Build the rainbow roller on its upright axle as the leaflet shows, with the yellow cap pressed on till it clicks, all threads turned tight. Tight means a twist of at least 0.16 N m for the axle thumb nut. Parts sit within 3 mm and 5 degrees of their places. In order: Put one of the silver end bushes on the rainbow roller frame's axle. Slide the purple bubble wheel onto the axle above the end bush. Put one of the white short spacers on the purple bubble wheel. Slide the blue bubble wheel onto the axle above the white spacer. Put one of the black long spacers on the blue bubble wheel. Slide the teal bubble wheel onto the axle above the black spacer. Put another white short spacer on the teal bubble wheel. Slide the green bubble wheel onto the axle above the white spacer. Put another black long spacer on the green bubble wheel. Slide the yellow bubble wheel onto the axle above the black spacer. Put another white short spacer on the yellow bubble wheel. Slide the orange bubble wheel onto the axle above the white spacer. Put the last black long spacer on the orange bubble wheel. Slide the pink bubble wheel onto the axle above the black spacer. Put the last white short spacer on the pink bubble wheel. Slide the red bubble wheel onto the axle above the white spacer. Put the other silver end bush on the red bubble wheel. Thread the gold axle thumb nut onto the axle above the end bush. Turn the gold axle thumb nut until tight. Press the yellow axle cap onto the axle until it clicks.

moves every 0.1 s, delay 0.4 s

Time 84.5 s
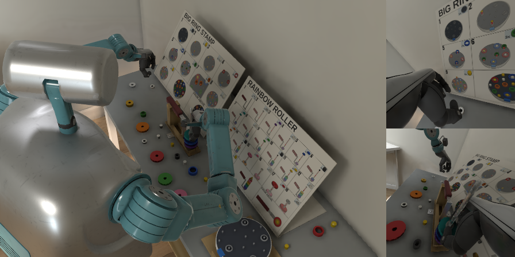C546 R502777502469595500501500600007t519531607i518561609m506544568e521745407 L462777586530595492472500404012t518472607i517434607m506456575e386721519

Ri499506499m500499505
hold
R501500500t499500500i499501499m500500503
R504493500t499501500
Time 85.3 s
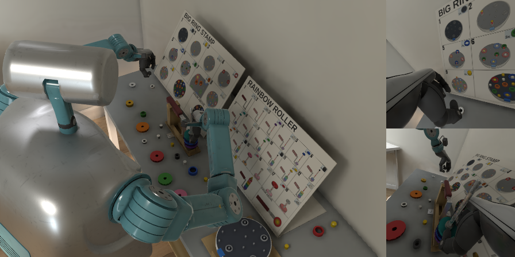C546 R502777502469595500502500600016t517526606i517570607m506543573e521745407 L462777586530595491472500404012t518472607i517434607m506456575e386721519

R505457479t499490501i499509501
R490463470
R479471464
R471484462t500499500
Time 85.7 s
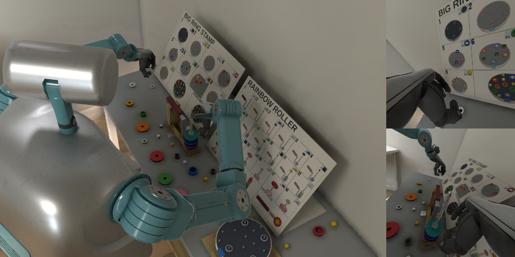C546 R511762500469595501502500600022t516522607i516573608m506544574e528739407 L462777586530595491472500404012t518472607i517434607m506456575e386721519

R467496462
R466513464
R468527469
R474538478
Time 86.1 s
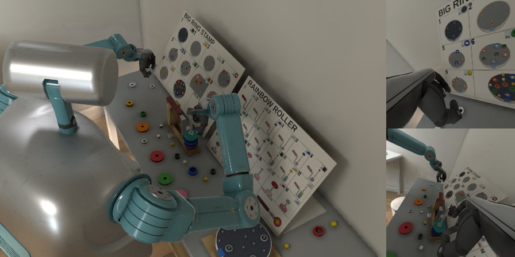C546 R503750485469595501502499600031t516516607i516578608m506544574e531741399 L462777586530595491472500404012t518472607i517434607m506456575e386721519

R480545486
R483549490
R484550491
R487547492
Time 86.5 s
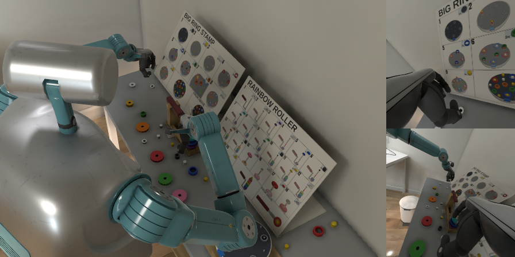C546 R491757473469595501502500600031t516515607i516578608m506544574e529747391 L462777586530595491472500404012t518472607i517434607m506456575e386721519

R491542494
R496532497
R498521499
R499510500
